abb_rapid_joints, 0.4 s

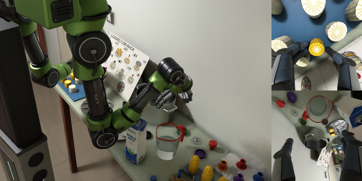R joints 27 -1 138 13 -94 -163, 445 -321 1167, 18 29 -94, -86 50 -1, 126, tips 0 -75 145, 12 74 147, -12 74 147. L joints 17 7 84 -10 -53 -164, 552 382 907, -1 0 -100, 87 50 -1, 44, tips 0 31 145, 12 -30 146, -12 -30 147. Torso joints 785. Base. Camera -398 -859 1902, 61 55 -57, 69 -72 3
T_ROB_R: MoveAbsJ [26.5,-1.1,138.3,12.9,-93.9,-162.9], vmax, fine, tool0;
T_ROB_R: g_MoveTo 126.1;
T_ROB_R: Set_thumb [0.0,-75.4,145.3];
T_ROB_R: Set_index [11.5,73.7,146.7];
T_ROB_R: Set_middle [-11.5,73.7,146.7];
T_ROB_L: MoveAbsJ [17.0,7.4,84.3,-10.5,-53.2,-163.7], vmax, fine, tool0;
T_ROB_L: g_MoveTo 43.6;
T_ROB_L: Set_thumb [0.0,30.7,145.2];
T_ROB_L: Set_index [11.5,-30.1,146.3];
T_ROB_L: Set_middle [-11.5,-29.8,146.6];
Set_torso [784.5];
Set_base [0.0,0.0,0.0];

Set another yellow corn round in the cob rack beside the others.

T_ROB_R: Set_thumb [0.0,-75.9,145.6];
T_ROB_R: Set_index [11.5,73.6,146.8];
T_ROB_R: Set_middle [-11.5,73.6,146.8];
T_ROB_L: MoveAbsJ [17.0,7.3,83.6,-10.6,-52.4,-163.5], vmax, fine, tool0;
T_ROB_L: g_MoveTo 35.9;
T_ROB_L: Set_thumb [0.0,29.1,145.3];
T_ROB_L: Set_index [11.5,-23.8,146.2];
T_ROB_L: Set_middle [-11.5,-26.3,146.7];
Set_base [0.0,0.1,0.0];
